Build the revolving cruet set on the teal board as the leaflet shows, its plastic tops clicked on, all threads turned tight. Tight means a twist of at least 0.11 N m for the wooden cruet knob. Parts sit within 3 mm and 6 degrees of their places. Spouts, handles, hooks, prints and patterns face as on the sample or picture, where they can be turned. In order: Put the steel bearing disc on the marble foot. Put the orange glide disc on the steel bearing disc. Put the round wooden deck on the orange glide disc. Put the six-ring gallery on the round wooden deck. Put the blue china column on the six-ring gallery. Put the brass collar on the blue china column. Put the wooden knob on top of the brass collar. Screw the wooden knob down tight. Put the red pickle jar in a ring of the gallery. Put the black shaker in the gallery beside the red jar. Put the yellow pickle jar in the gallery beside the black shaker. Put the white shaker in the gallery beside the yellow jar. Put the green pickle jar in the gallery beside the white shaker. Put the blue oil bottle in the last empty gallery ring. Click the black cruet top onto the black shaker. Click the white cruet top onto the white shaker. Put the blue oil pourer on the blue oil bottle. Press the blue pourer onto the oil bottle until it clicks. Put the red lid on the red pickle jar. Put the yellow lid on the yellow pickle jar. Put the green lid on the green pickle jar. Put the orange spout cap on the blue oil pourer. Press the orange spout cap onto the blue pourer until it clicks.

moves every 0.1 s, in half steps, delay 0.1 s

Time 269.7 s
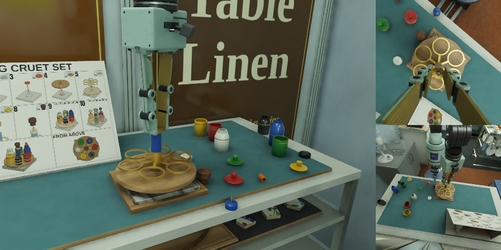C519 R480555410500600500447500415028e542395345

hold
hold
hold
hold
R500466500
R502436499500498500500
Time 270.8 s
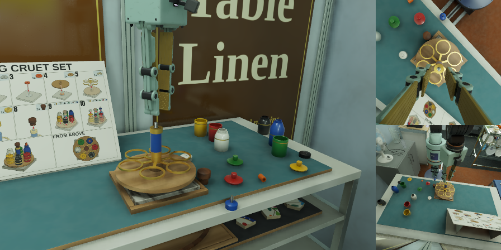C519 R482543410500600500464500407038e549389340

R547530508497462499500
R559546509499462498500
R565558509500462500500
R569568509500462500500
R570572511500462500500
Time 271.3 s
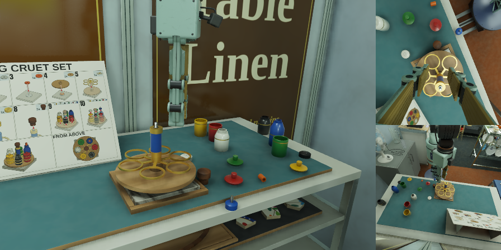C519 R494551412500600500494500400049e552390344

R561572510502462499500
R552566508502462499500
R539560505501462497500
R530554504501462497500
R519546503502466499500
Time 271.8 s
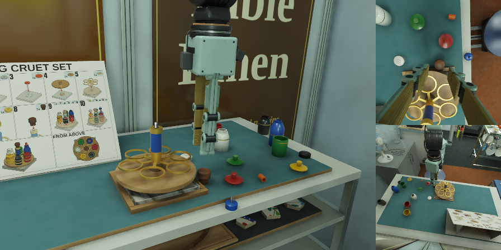C519 R509570415499600499532499405050e554395355

R511536500502472499500
R502522499502484499500
R500510500
hold
hold
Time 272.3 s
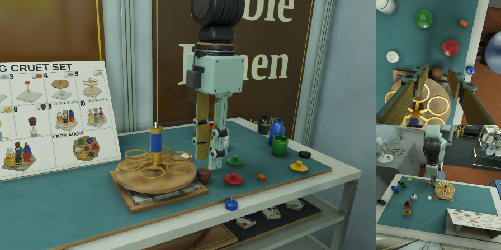C519 R511577415500600500547500412050e552398357

hold
R499522498
R499544498
R500552500
R501536502
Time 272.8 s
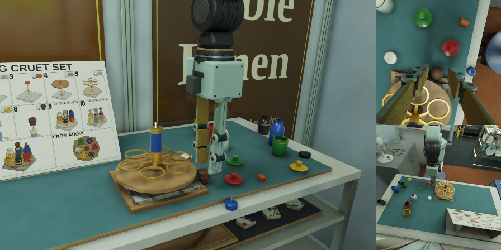C519 R511581415500600500547500412049e551400360

R500516500
hold
hold
R500498500500500500481
hold
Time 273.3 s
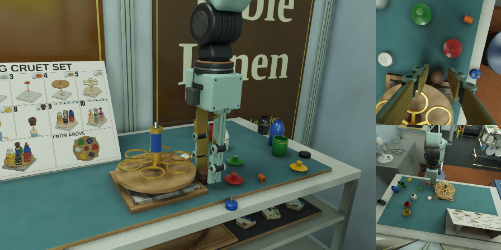C519 R511586415500600500547500412050e549403362

hold
hold
hold
hold
hold
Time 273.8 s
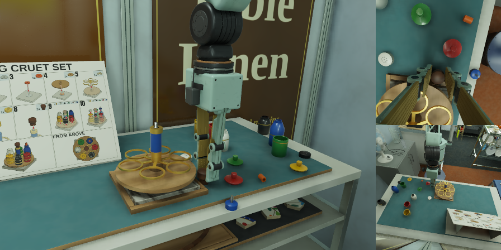C519 R511586415500600500547500412033e549403362

R500500500500500500496
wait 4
R500468500
R500434500
R502404499
R498400501500498500500
R496402500499490498500
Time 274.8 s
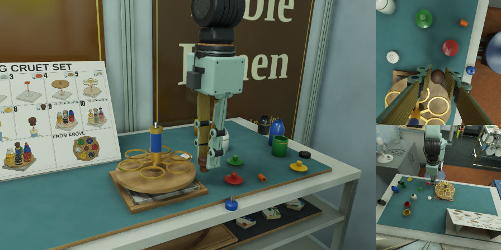C519 R511575415499600501547501412033e553396356

R491410500497480499500
R476424500497472499500
R458430499497466499500
R437436495499464498500
R421436493500464500500
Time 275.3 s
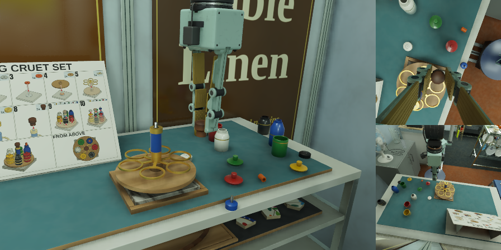C519 R507553415500600500562500422033e558388345

R410444494500464500500
R410454494498464501500
R421474495498464501500
R439492496499464503500
R462514499500466504500
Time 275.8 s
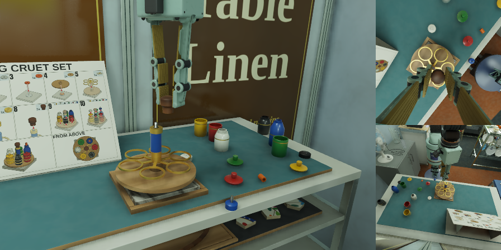C519 R486539413502600500584498445033e550389341

R482526499500474504500
R494522501499484503500
R498510501
R500504500
hold
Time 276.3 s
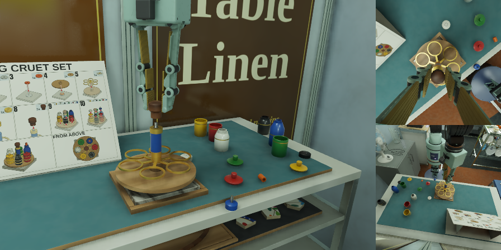C519 R481543413500600499593499463033e547391342

hold
hold
R500508500
R499518498
R499522498
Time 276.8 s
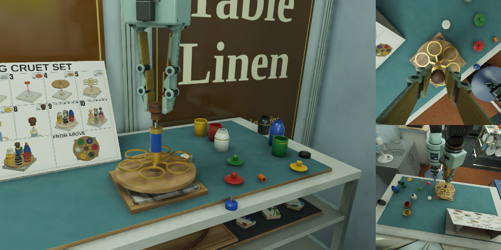C519 R481544412500600499593499463033e547391342

R500518500
R500512500
R500506500501500502510
R500502500501500502509
hold
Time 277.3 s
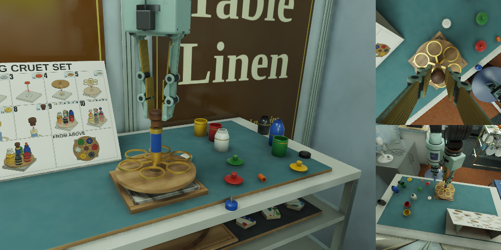C519 R481548412500600500593500463034e545393344

hold
hold
hold
hold
R500472500
R500444500
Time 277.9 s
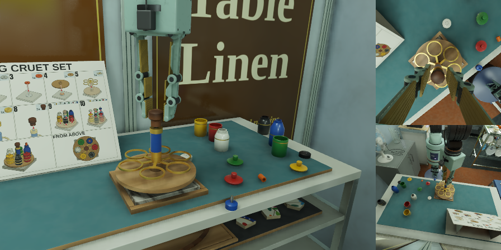C519 R481548412500600500593500463042e546392344

R499416498500496500500
R498418496499488498500
R496458491499480498500
R494506487500476500507
R495536489500480500500
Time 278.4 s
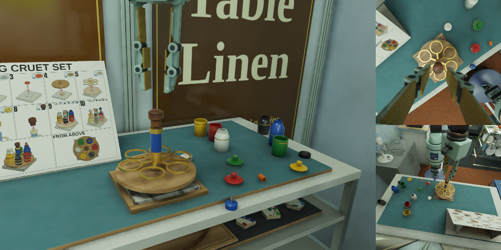C519 R480532411500600500596500472042e550387338

R498536495500488500500
R499522498
R499514498
hold
hold
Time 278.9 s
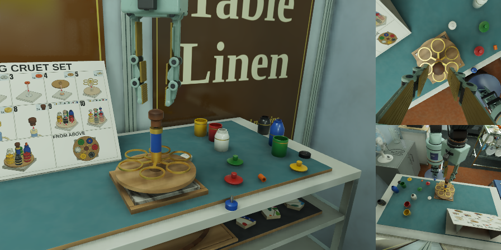C519 R480539410500600500598500479050e548389339

hold
R501522502
R501544502
R499552503
R498534501
R500516500
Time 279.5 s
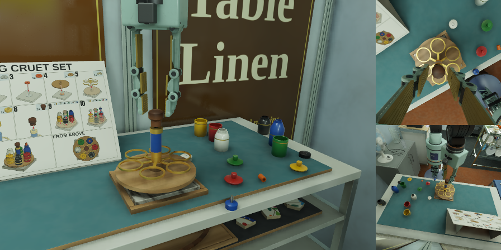C519 R480546410500600500598500479049e546391342

hold
hold
R502498499500500500481
hold
R500500500
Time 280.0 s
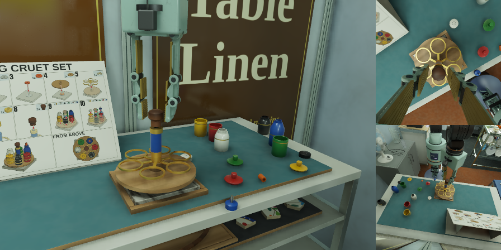C519 R480548410500600500598500479050e545392342

hold
hold
hold
hold
R500500500500500500496
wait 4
R500502500
R500504500500506500500
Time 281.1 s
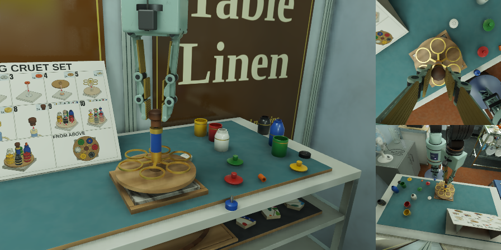C519 R480548410500600500598500479033e545392342

R500504500500536500500
R500504500500566500500
R500504500500584500500
R498504501500588500500
R498504501500588500500
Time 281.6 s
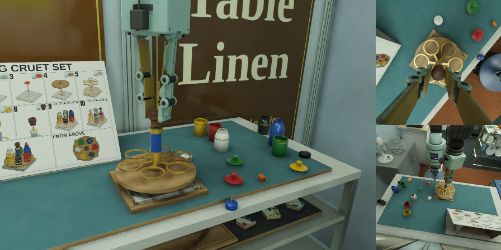C519 R480548410500600500578500437033e545392342

R498504501500588500500
R498504501500588500500
R498504501498588501500
R498504501498588501500
R498504501500588500500
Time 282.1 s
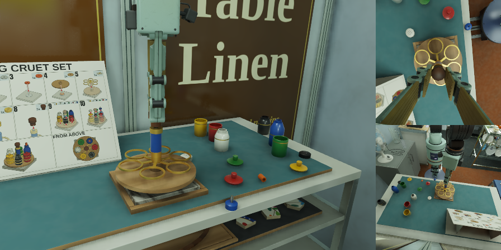C519 R480548410500600500504500400033e545392342

R498504501499588498500
R498502501500590500500
R498502501500590500500
R498502501500588500500
R498502501500588500500
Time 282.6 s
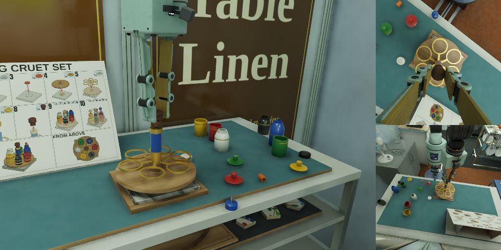C519 R480548410500600500437500422033e545392342

R499502503500588500500
R499502503500588500500
R499502503500588500500
R498502501502588499500
R499502503502588499500
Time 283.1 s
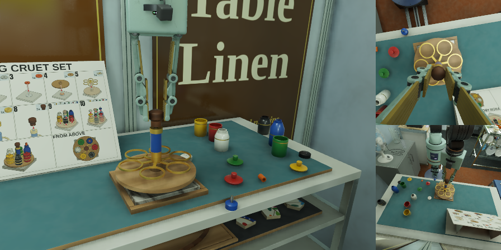C519 R480548410500600499401500488033e545392343

R499502503500588500500
R499502503500588500500
R501502502500588500500
R501502502500588500500
R501502502500586500500
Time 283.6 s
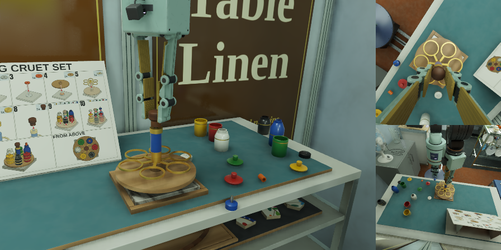C519 R480548410499600499422500562033e545392342

R501502502499588498500
R501502502499588498500
R501502502499588498500
R500502500499586498500
R500502500499586498500
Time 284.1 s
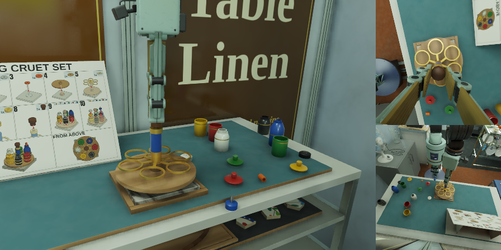C519 R480548410499600500489500599033e545392342

R500502500500586500500
R501502502500588500500
R501502502500568500510
R500502500499534498509
hold
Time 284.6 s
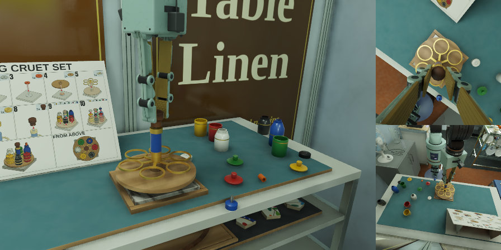C519 R480548410500600500554500584037e545392342

R500500500500500500500
R500498500501482502500
R500498500501450502500
R500500500500424500500
R500500500500414500500
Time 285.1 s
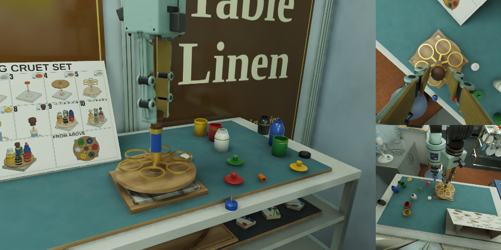C519 R480548410499600500535500593042e545392342

R500500500500414500500
R500500500500414500500
R500500500500414500500
R500500500500414500500
R500500500500416500500
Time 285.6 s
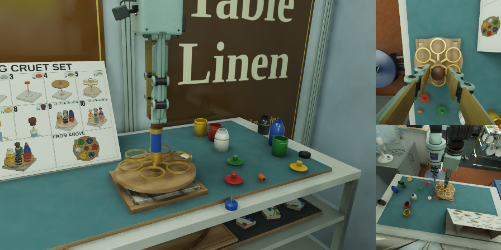C519 R480548410500600500460500592042e545392342

R500500500500416500500
R500502500500416500500
R500500500500414500500
R500500500500414500500
R500500500500416500500
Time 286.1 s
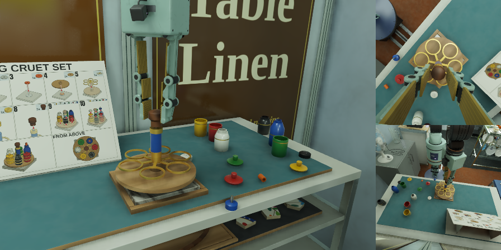C519 R480548410500600500408500538042e545392342

R500500500500416500500
R500500500500414500500
R500500500498416501500
R500500500498416501500
R500500500501416502500
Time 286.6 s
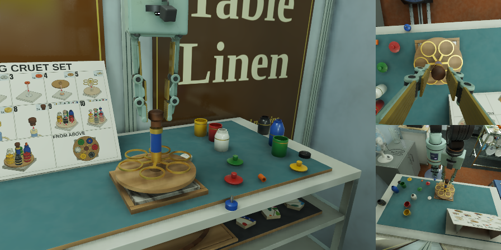C519 R480548410500600499407500464042e545392343

R500500500501414502500
R500500500500416500500
R500502500500416500500
R500500500500416500500
R500498500501414502500
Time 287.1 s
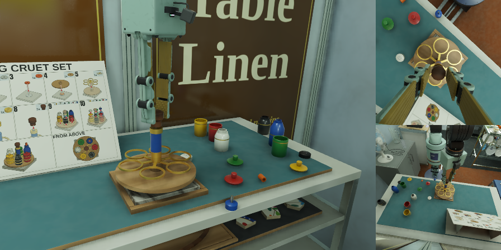C519 R480548410500600499457499410042e545392343

R500500500500414500500
R500500500500414500500
R500500500500416500500
R500500500501416502500
R500500500501416502500
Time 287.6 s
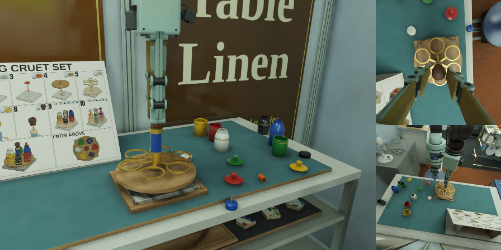C519 R480548410500600499532499405042e545392343

R500500500500414500500
R500500500500414500500
R500500500500416500500
R500500500501416502500
R500500500501416502500
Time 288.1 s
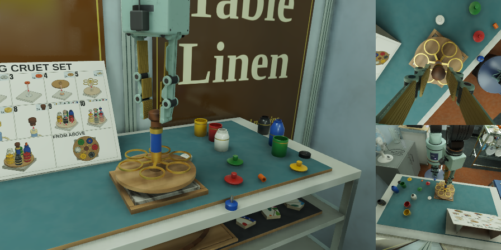C519 R480548410500600499589500454042e545392343

R500500500500438500500
hold
hold
R500502500500500500489
hold
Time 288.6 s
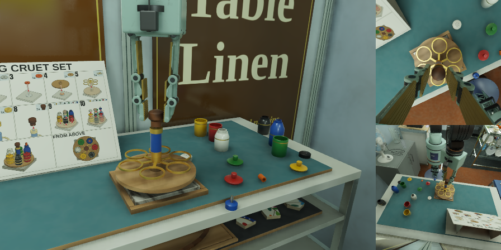C519 R480548410500600499599500487042e545392343

hold
hold
hold
hold
R500498500500534500497
R500498500500568500500
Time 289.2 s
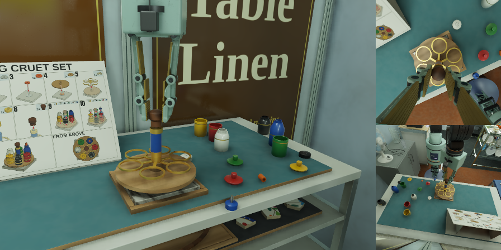C519 R480548410500600499599500487033e545392343

R500498500500586500500
R500498500500586500500
R498498501500586500500
R498498501500586500500
R498498501499586498500
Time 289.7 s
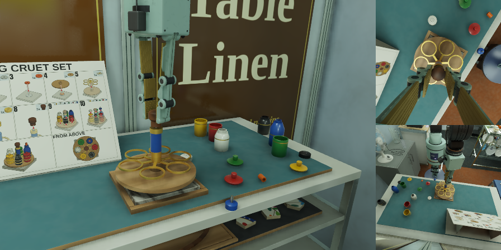C519 R480548410500600500568500427033e545392343

R498498501499584498500
R498498501500584500500
R498498501500586500500
R498498501500586500500
R498498501500584500500
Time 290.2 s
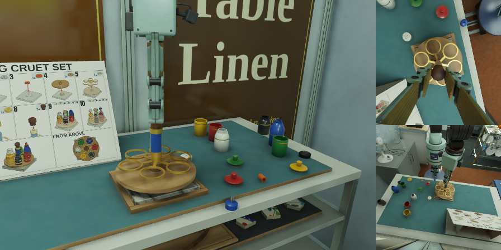C519 R480548410500600500499500400033e545392342

R498498501500584500500
R498498501500586500500
R498498501500586500500
R498498501501584502500
R498498501500584500500
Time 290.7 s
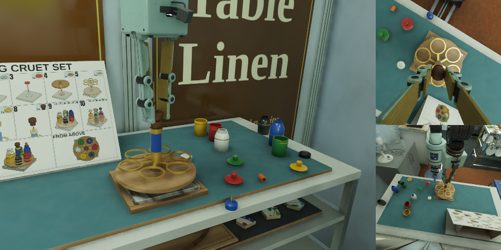C519 R480548410500600499430500429033e545392343

R499498503500584500500
R499498503500586500500
R499498503500586500500
R498498501502584499500
R500498500502584499500
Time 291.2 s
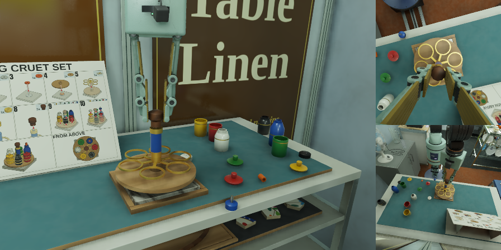C519 R480548410500600499400500497033e545393343

R500498500500584500500
R501498502500586500500
R501498502500586500500
R501498502500584500500
R501498502500584500500
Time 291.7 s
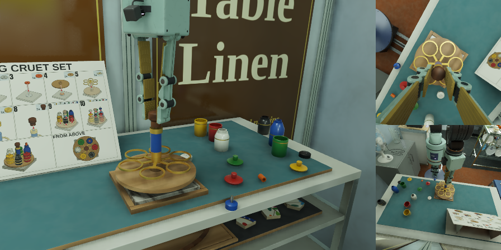C519 R480548410500600500426500567033e545392343

R500498500499584498500
R500498500499586498500
R500498500500586500500
R500498500500584500500
R501498502500584500500
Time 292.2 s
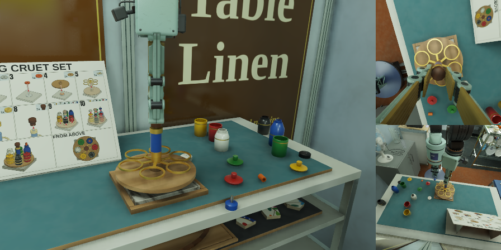C519 R480548410500600500493500600033e545392342

R500498500499586498500
R500498500500576500509
R500498500500544500500
hold
hold
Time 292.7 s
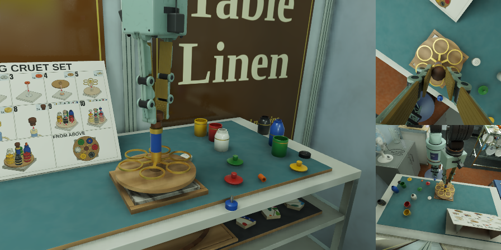C519 R480548410500600500555500584036e545392342

R500500500500490500500
R500500500500458500500
R500500500500428500500
R500500500500414500500
R500500500500414500500
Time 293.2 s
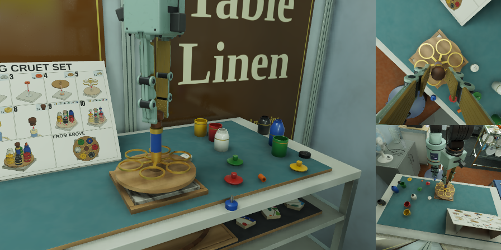C519 R480548410500600500524500597042e545392342

R500500500500414500500
R500500500500414500500
R500500500500414500500
R500500500500414500500
R500500500500412500500
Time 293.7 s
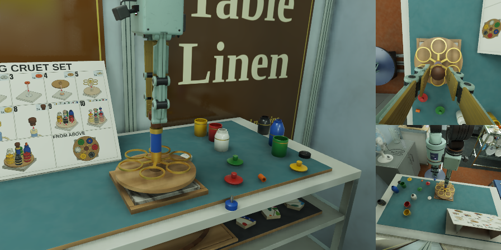C519 R480548410500600500456500590042e545392342

R500500500500412500500
R500500500500414500500
R500500500500414500500
R500500500500414500500
R500500500498414501500
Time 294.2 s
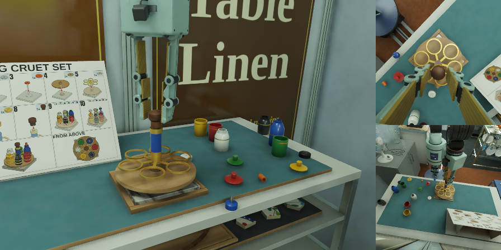C519 R480548410500600500406500533042e545392342

R500500500498414501500
R500500500501414502500
R500500500501414502500
R500500500500414500500
R500502500500414500500
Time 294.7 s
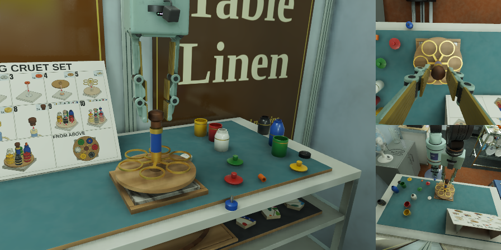C519 R480548410499600500413499450042e545392343

R500500500500414500500
R502498499500414500500
R500500500500412500500
R500502500501412502500
R500500500501414502500
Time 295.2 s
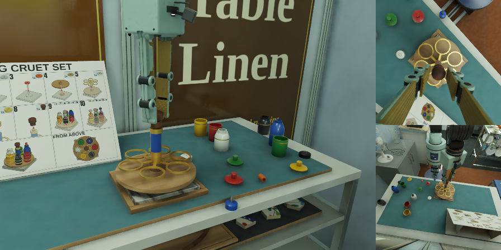C519 R480548410500600499466499406042e545392343

R500498500500414500500
R500500500500414500500
R500500500500414500500
R500500500501414502500
R498500501501414502500
